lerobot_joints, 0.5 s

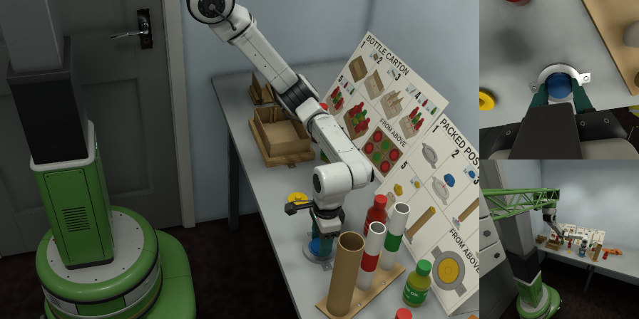R joints 4 38 81 88 -37 -94 -86, 540 -386 29, 0 0 -100, 1 -100 0, 47. Torso joints 530. Base. Camera 137 -1266 1148, 16 73 -66, 98 -20 1
{"j1.pos": 4.0, "j2.pos": 37.5, "j3.pos": 81.0, "j4.pos": 88.0, "j5.pos": -37.2, "j6.pos": -93.9, "j7.pos": -86.1, "grip.pos": 50, "t1.pos": 530.5, "forward.pos": 0.0, "left.pos": 0.0, "turn_left.pos": 0.0}

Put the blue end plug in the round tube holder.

{"j1.pos": 4.1, "j2.pos": 37.5, "j3.pos": 81.0, "j4.pos": 87.6, "j5.pos": -37.1, "j6.pos": -93.6, "j7.pos": -85.9, "grip.pos": 68, "t1.pos": 530.5, "forward.pos": 0.1, "left.pos": 0.0, "turn_left.pos": 0.0}
